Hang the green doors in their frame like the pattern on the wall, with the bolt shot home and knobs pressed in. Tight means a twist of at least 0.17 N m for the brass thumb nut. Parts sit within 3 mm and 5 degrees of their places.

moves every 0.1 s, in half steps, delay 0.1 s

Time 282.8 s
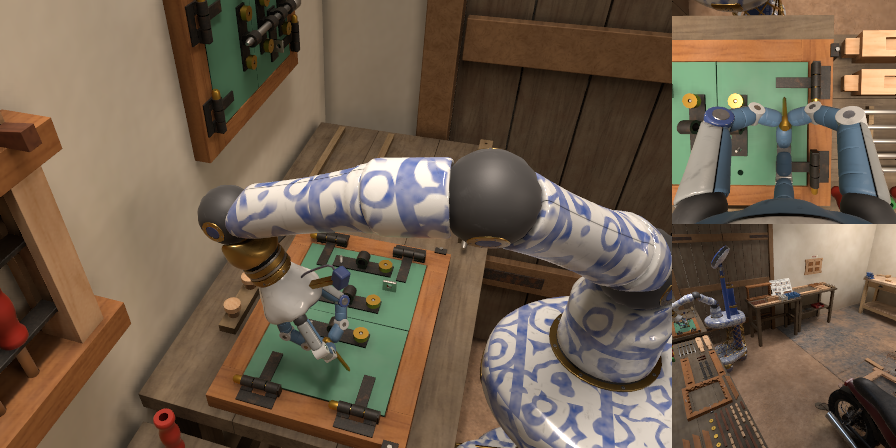C540 R498663377550585485433527430009t500488632i512507632m489506632e538583359

R479526509504500514500
R477520509504500517500
R481518507506500521500
R485516505507500522500
R488514505507500519500
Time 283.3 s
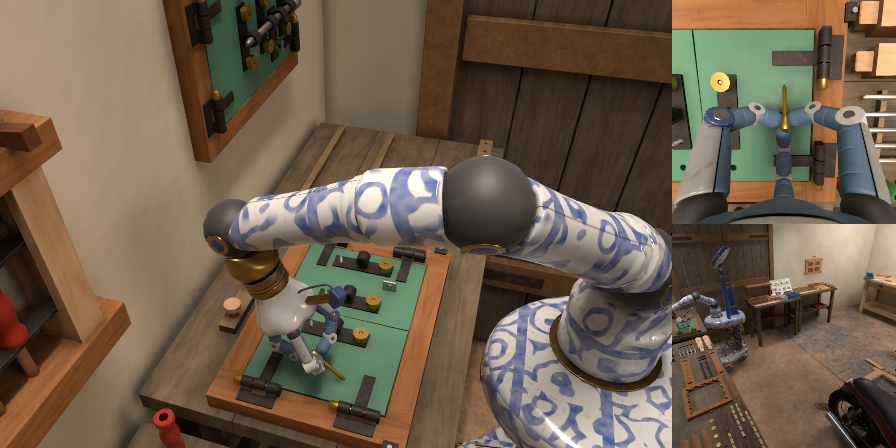C540 R493671379539591488430520431009t500488632i512507632m489506633e538583358

R490512505507500519500e521486481
R493512502507500522500e526484480
R496512502507500522500e526482483
R496512502506500521500t500501500m506499496
R496512502506500518500
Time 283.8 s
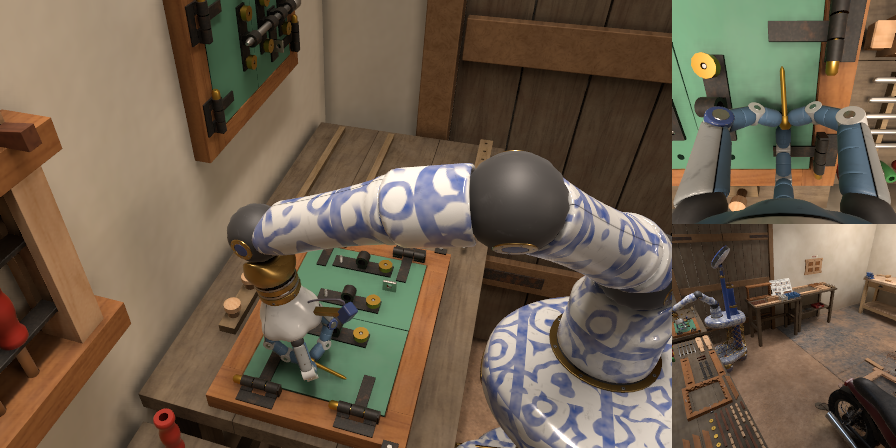C540 R489675380519598494427510432010t500488632i512507632m488506633e545578353

R497512500507500517500
R497512500505500515500
R499512502505500515500
R499510502505500515500
R497508500505500512500t500503498i496496497m503498498
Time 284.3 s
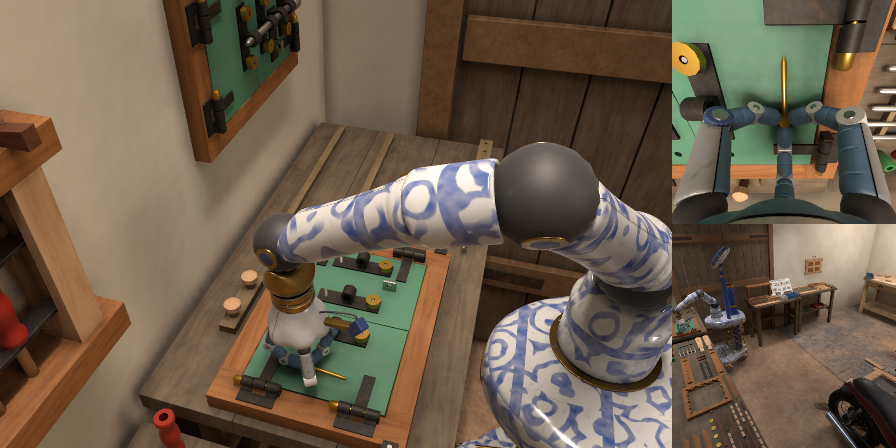C540 R488678380506600498426503433010t500487633i512508633m490507632e549576351

R497506500502500507500
hold
hold
hold
Rt500502499i498498498m501499499
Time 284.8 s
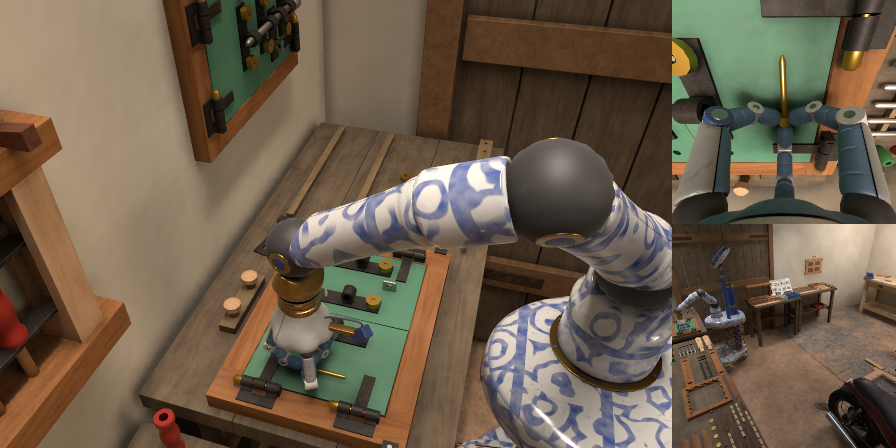C540 R488679380500600500426500433010t500487633i512507632m491507631e550575350

Rt500500501i499500500m501500500
Rt500499500i501500500m499501500
Rt500498500i502501500m498501500
Rt500497500i502501500m497501500
Rt500497500i503501500m497501500
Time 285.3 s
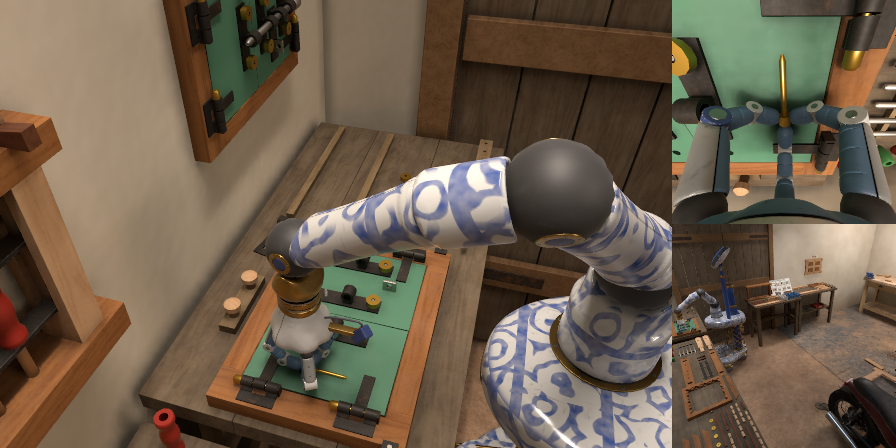C540 R488680380500600500426500433013t500485633i514508632m489508631e550575350

Rt500495500i504502500m496502500
Rt500497500i503501500
Ri501501500
Rm498501501
hold
Rm498500501
hold
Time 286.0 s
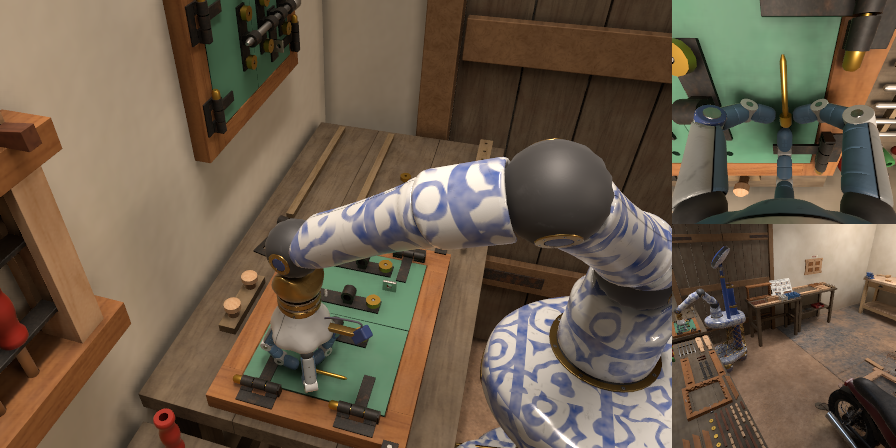C540 R488680380500600500426500433023t500481633i517510632m484510632e550575350

hold
R503484500500492500500
R504472498500482500500
R507478498500466500500e513484506
R507492498500454500500e508488509
R507498498500454500500e505488512
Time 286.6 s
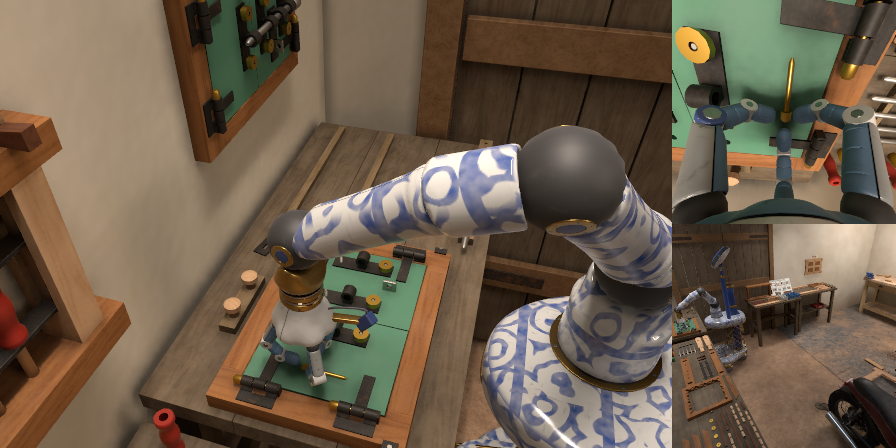C540 R489676380500600500439500421023t500481633i517510632m483509632e553572352

R506498500500462500500
R503498500500474500500
R503498500500482500500
hold
hold
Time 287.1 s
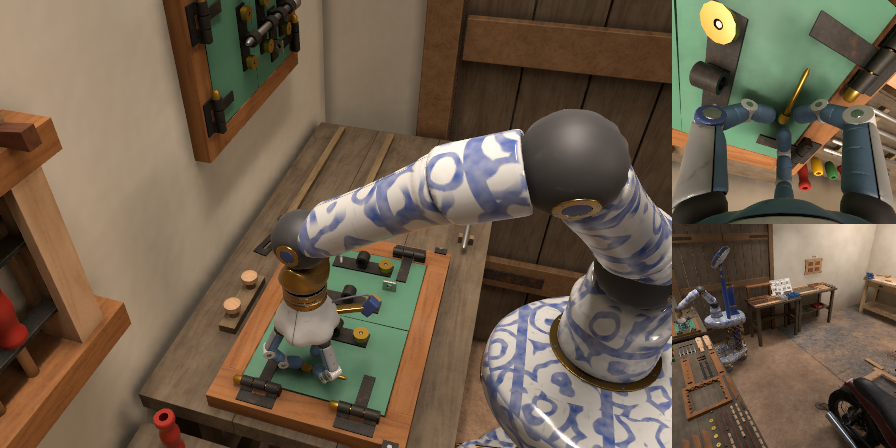C540 R490675380500600500463500407023t500481633i517510632m483509632e554569354

hold
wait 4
R504502495500492500500
R507506492500484500500
R507510492500484500500
R502512494500488500500
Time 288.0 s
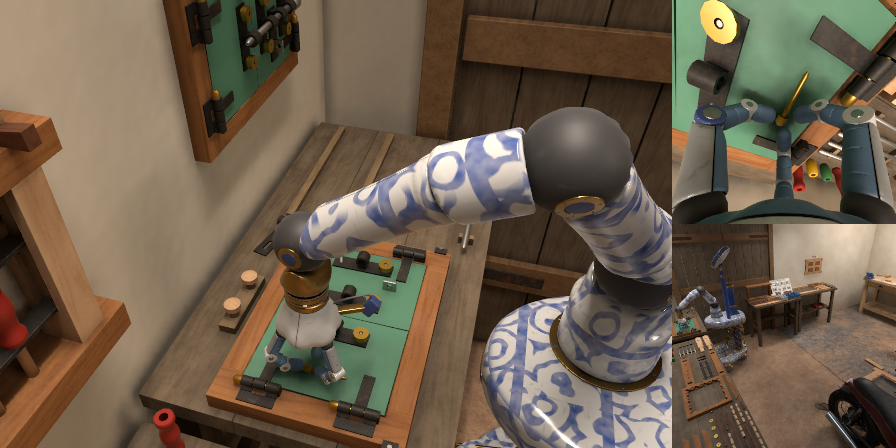C540 R491676379500600500468500405023t500481633i517510632m483509632e554569355

R500516497
R501516498
R502510501
hold
hold
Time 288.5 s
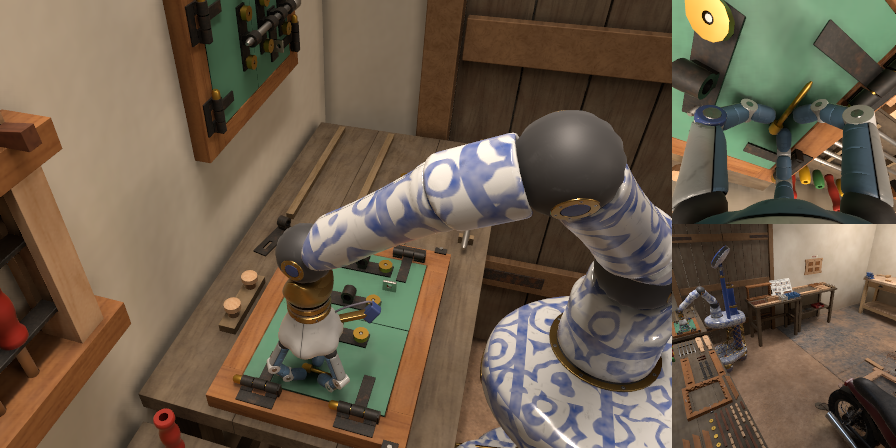C540 R491680378500600500473500404023t500481633i517510632m483510632e553570355

hold
Rt500505500i496497500m504498501
hold
Rt500505500i496497500m504498500
Rt500499500i496498500m500500499
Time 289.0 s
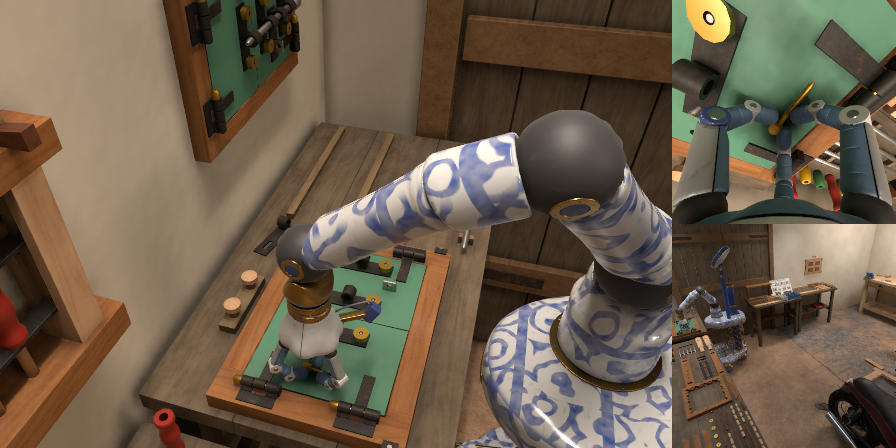C540 R491680378500600500473500404016t500485633i514508633m486508633e553570355

Ri496498500
Ri496498500
Ri496497500
Ri496497500
Ri495497500m499500501
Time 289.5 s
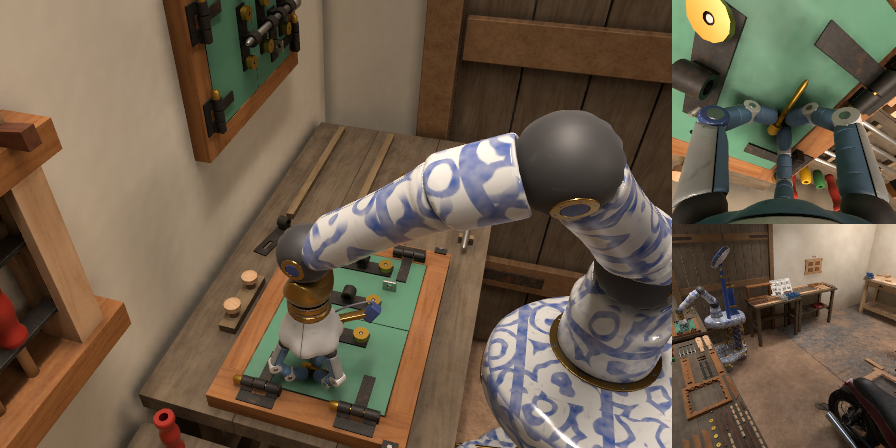C540 R491680378500600500473500404012t500483633i508504633m486509632e553570355

Ri495498500
Rt500503499i498499498m502498499
Rt500505497i497498496m505497497
hold
Rt500504498i498498498
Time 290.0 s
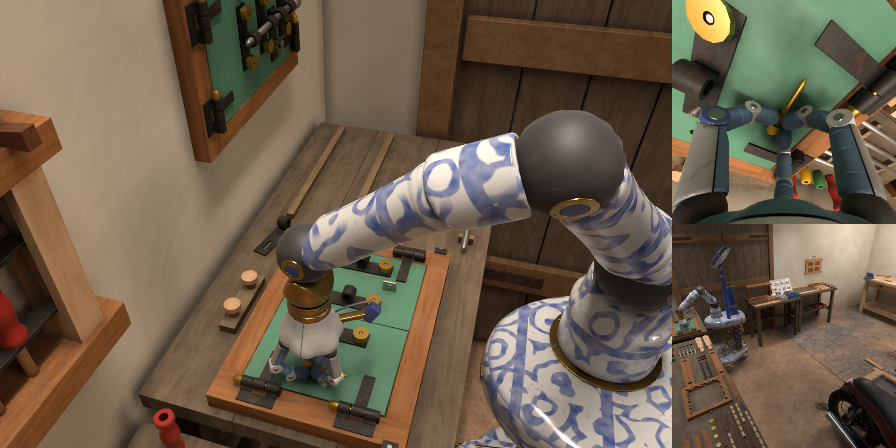C540 R491680378500600500473500404006t500485632i504503631m488507631e553570355

hold
hold
R500472500m502498499
R502444507i498498499e524480505
R509430529498500499500e528472516
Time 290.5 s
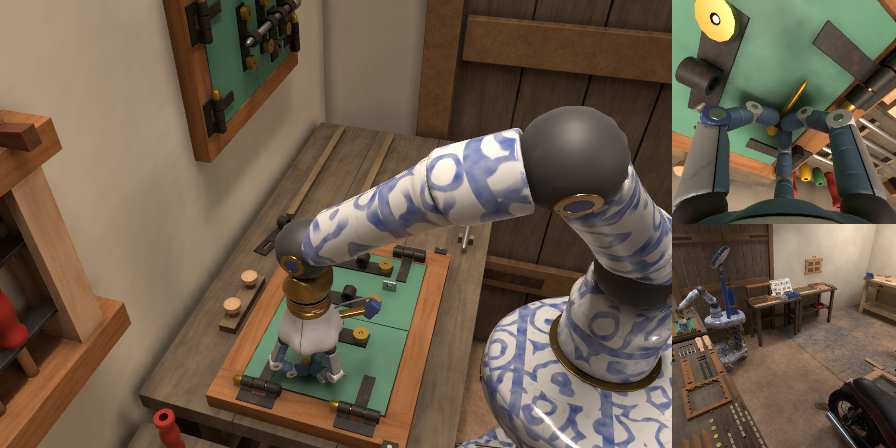C540 R491676379500600500473500404005t500486632i503503631m489507631e554569355

R517434557e523472531
R523458583500500497500e513476540
R530484597500500497500e499486541
R530496603500502497500e490492542
R530500603500502497500e486496541
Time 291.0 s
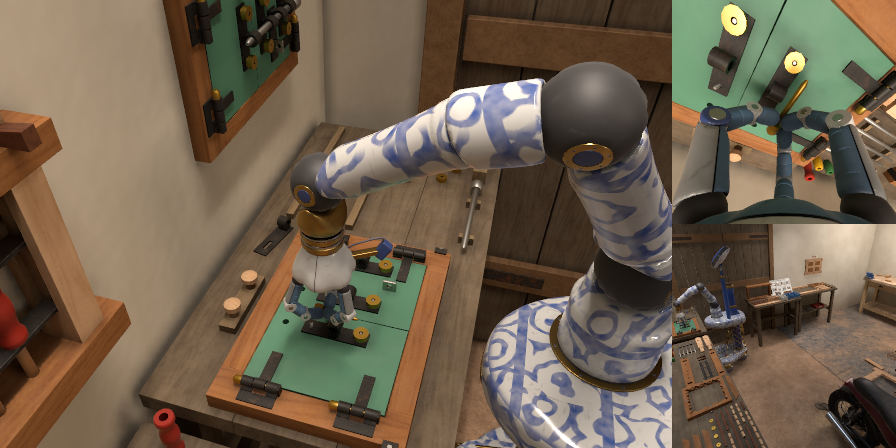C540 R497665397501600499473500404005t500486632i503503631m489507631e559563363

R530500603500502497500e485500542
R530500603e482502542
R531498604500502497500e480504544
R530500603e479508545
R528502599501502498500e478512547
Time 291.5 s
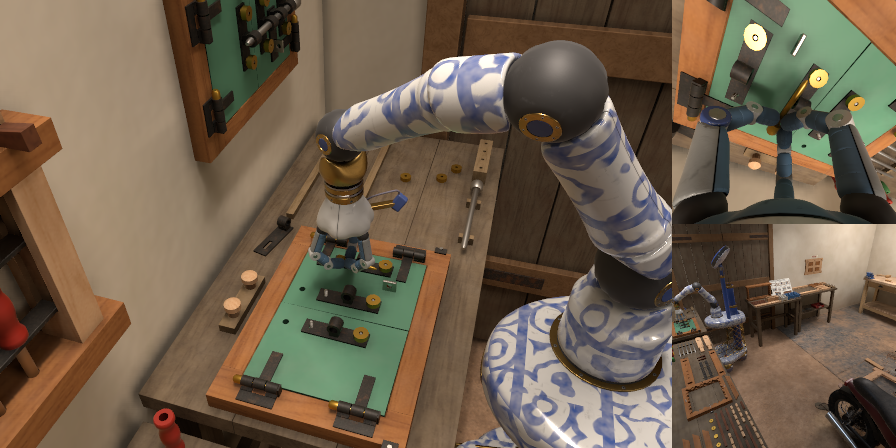C540 R506665428503600498471499404005t500486632i503503631m489507631e553563378

R528504593501502498500e478514544
R524510576501502498500
R517520557
R510528538501500498500
R506534524
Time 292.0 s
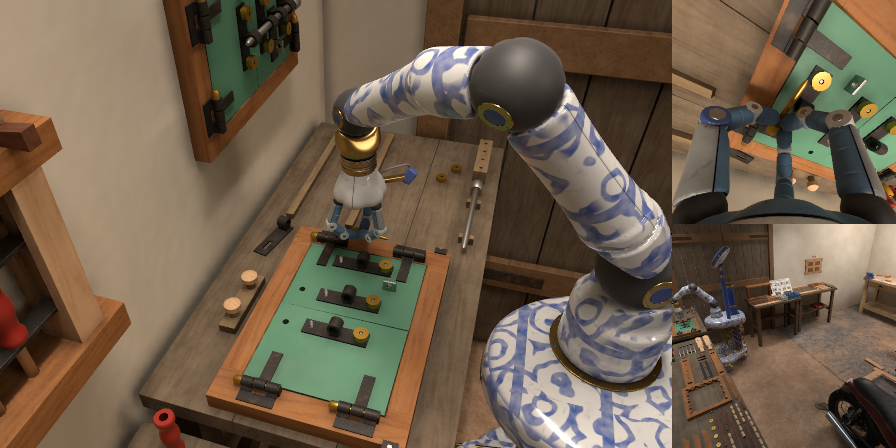C540 R512669446505600498470500405005t500486632i503503631m489507631e548567388

R504536511
R503536505
R500532503
R502526501
R501514498
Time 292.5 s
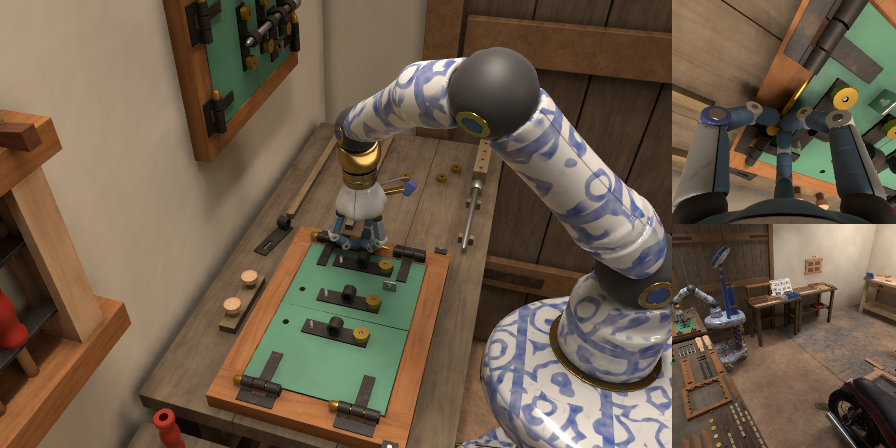C540 R512677448505600498470500405005t500486632i503503631m489507631e544570390

hold
R500500500
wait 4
R503498500500498497500
R504498498498496493500
R504500498497494492500
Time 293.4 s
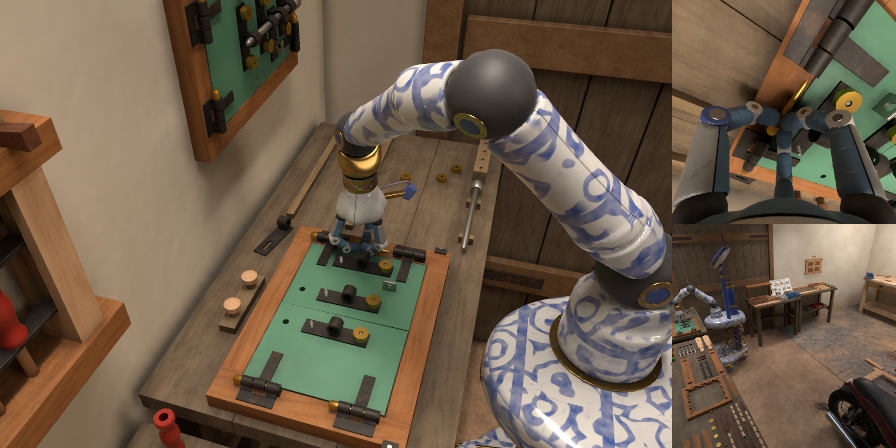C540 R513678448506600498471500404005t500486632i503503631m489507631e543571391

R504500498498494493500
R507500498
R511498496
R514498496e502496494
R518500494e504496493
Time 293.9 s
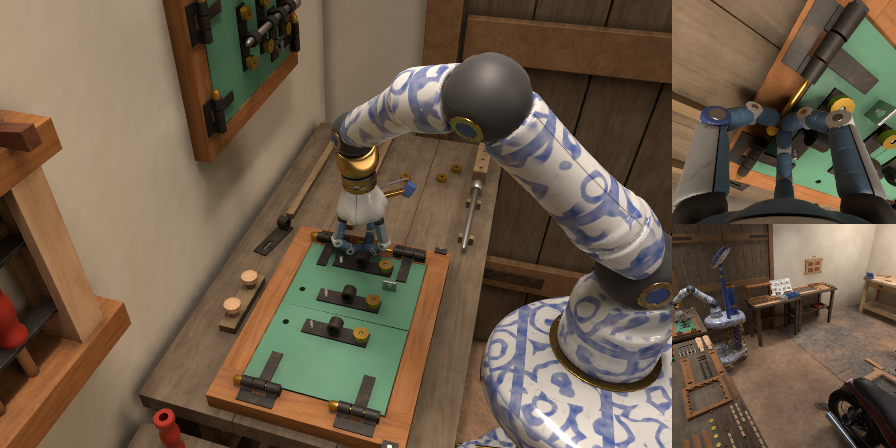C540 R514678447510599497474500403005t500486632i503503631m489507631e543571391

R519500493
R521498494
R521498494
R518500494498500499500
R511500496
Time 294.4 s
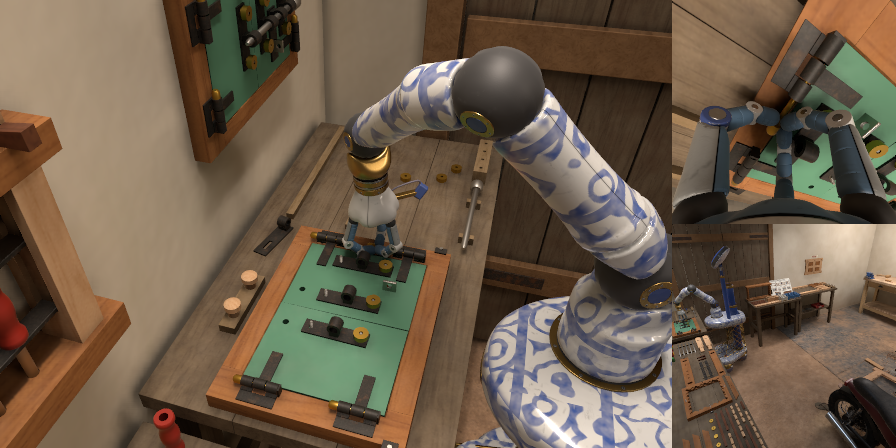C540 R519678446510599497474500403005t500486632i503503631m489507631e545569389

hold
hold
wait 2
Rt500502499i499499499m501499499
Rt500499500i499500500m501500500
Ri501501500m499501500
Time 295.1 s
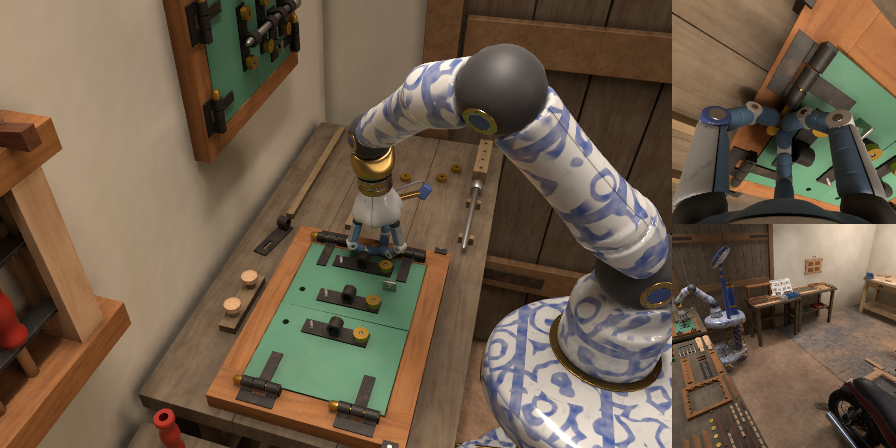C540 R521678445511599497474500403005t500486632i503503631m489507631e546569389

Rt500498500i502501500m498501500
Rt500498500i503501500m497501500
Rt500497500i503501500m497501500
Rt500496500i509504501m496502501
Rt500498500i510505501
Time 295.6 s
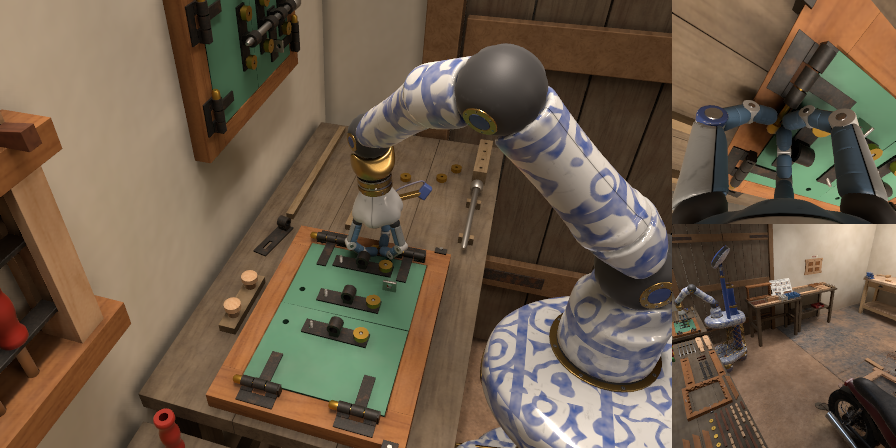C540 R521678445511599497474500403013t500482632i507505631m486508631e546569389

Ri509504501m498501501
hold
Ri503501501
hold
hold
R493486502502500504500
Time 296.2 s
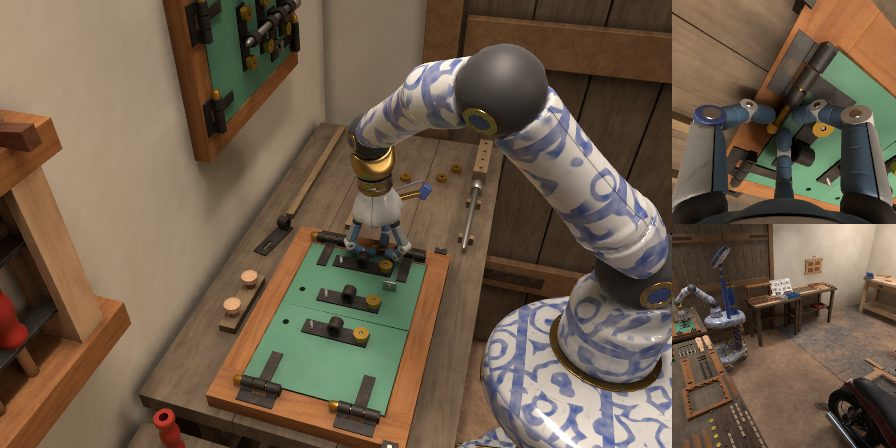C540 R521678445511599497474500403022t500481632i516509632m484509632e546569389

R482474503502502507500
R469478505504504511500
R462492507505506512500
R468500507504506511500
R479500503501504508500
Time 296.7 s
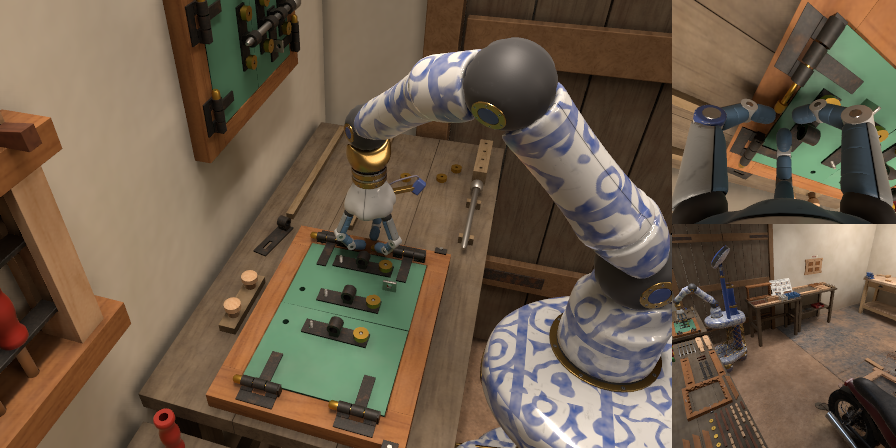C540 R515675446504600499471500404022t500481632i516509633m484509632e548567389

R490500502
hold
hold
hold
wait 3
R503516500t500505500i496498500m504498501e490508496
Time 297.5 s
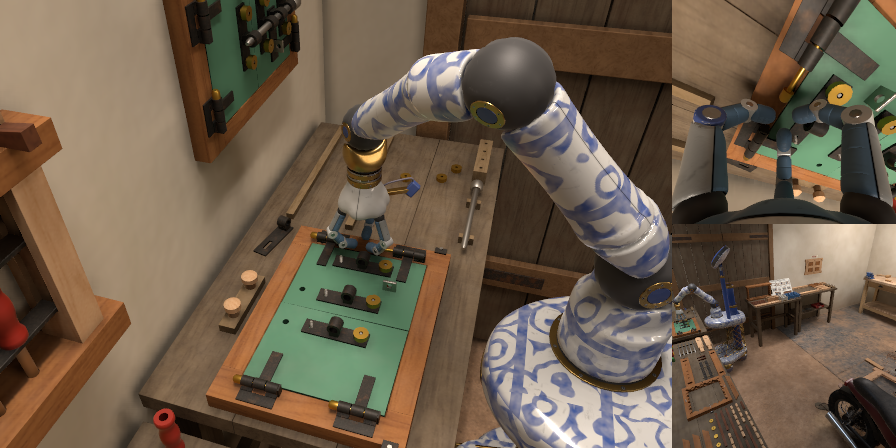C540 R512675447500600500470500405022t500481632i516509633m484509632e548567390

R507530498
R518524494t500505500i495498500m504498500
R528506492t500504500i496497500m504497500
R530498489t500501499i497498498m503498498
R528498490t500508494i489493491m512493491
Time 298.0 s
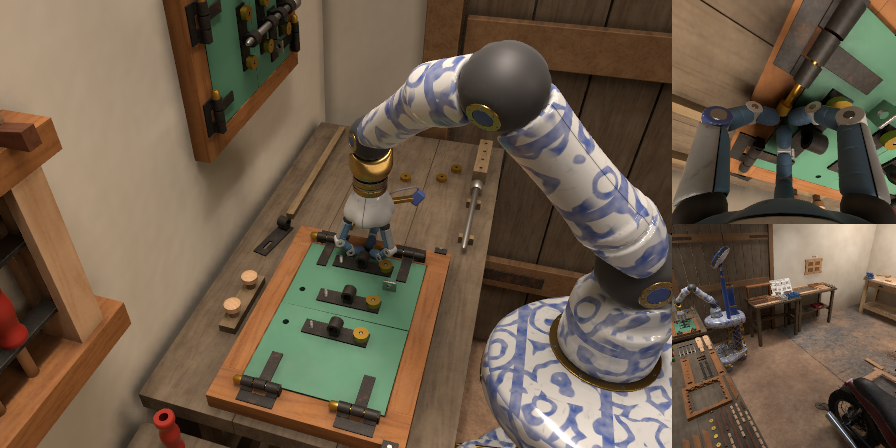C540 R515679446500600500470500405011t500487632i511507633m488507633e547567389

R525498493t500510493i486493489m515492488
R521498494t500510494i488494491m513492490
R511500496i489495493m511494492
Rt500497504i503503504m496503504
hold
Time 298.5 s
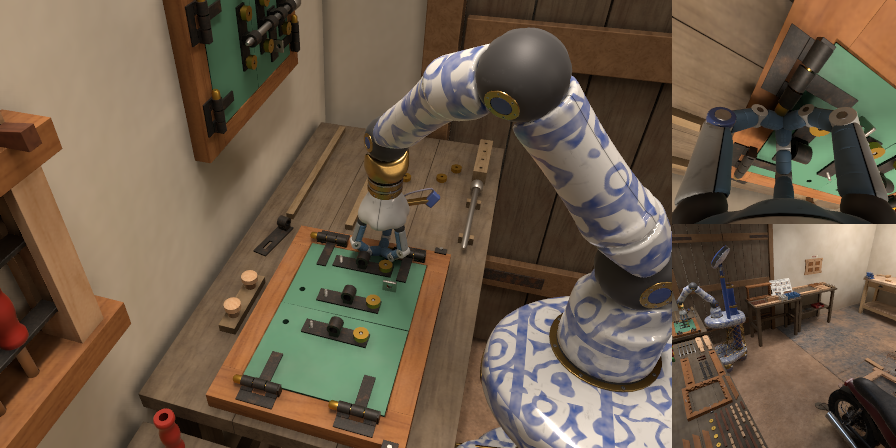C540 R520679444500600500470500405000t500492629i506503629m494503629e551564389

hold
R500486500t500497503
R500474500
R496474502
R492484503t500500499
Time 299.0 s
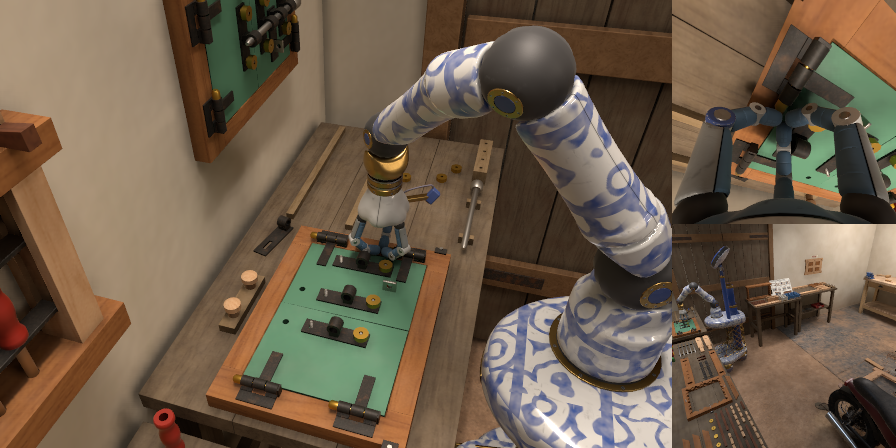C540 R521676444500600500470500405006t500488634i509505632m490505633e552563388

Rt500501499
R499496502t500501499
R500498500
hold
hold
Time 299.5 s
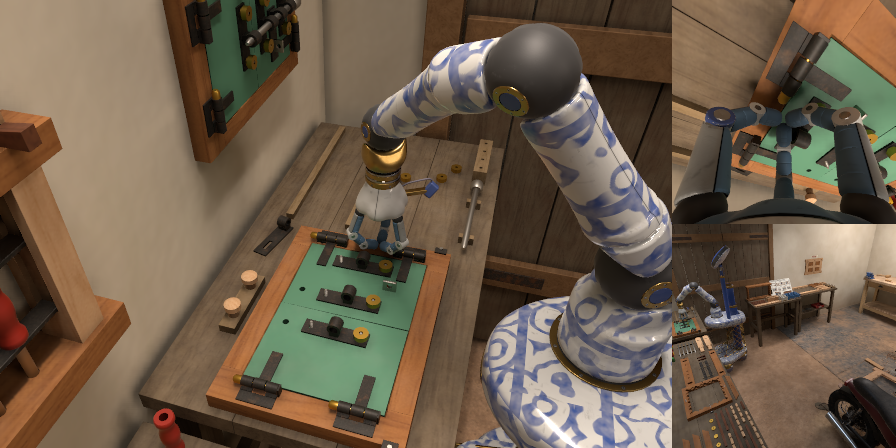C540 R519674445500600500470500405006t500489633i509505632m490506633e553563388

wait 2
Rt500497502i503502503m498501502
Rt500482512i516509512m485509512
Rt500457517i538522517m463522517
Rt500442512i551529512m449529512
Rt500448502i546526503m454526503
Rt500469496i529517496m471517496
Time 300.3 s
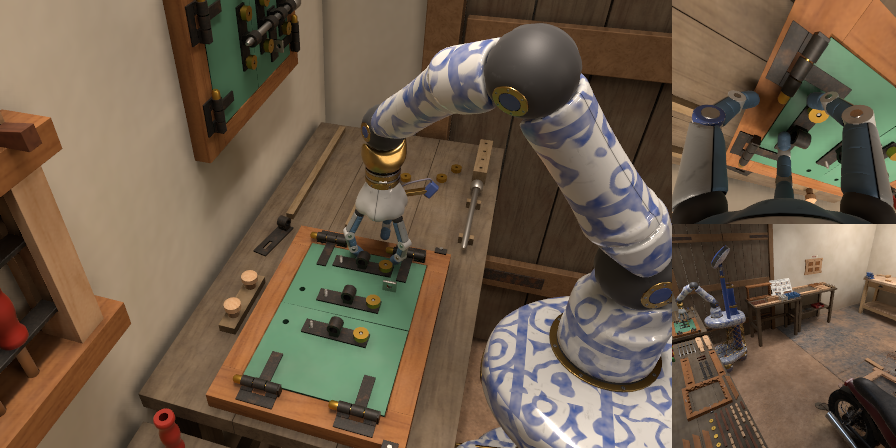C540 R519674445500600500470500405083t500449650i542524650m458524650e553563388

Ri513508496m484510495
R496500499502500501500i505503498m483510494
Rm481510493
R496496499t500503500i499499500m486508494
R493476502t500512500i493496500m495502495e506496490
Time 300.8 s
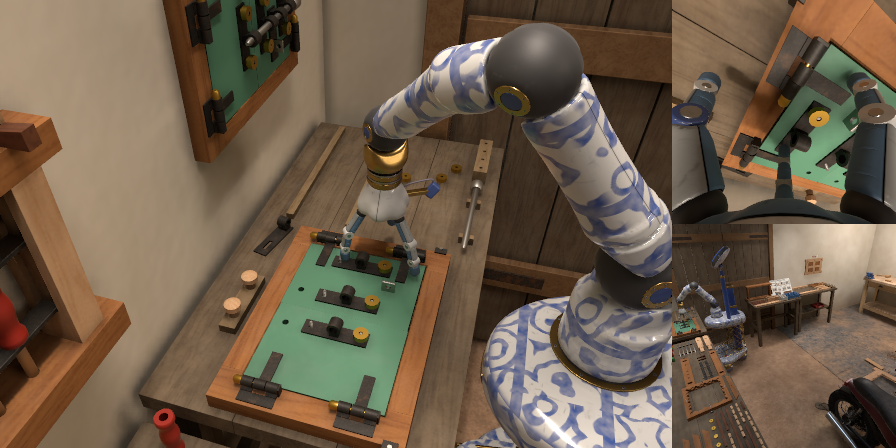C540 R520674445500600500469500405139t500418647i571541646m441535651e553563388

R495448506500502500500t500514500i489494500m500500496
R503436527500506500500t500512500i490494500m503498497
R514438560500512500500t500508500i490494500m509495500
R522460585500518500500t500506500i490494500m510494500
R525484599500520500500t500505500i490494500m510494500e474520551
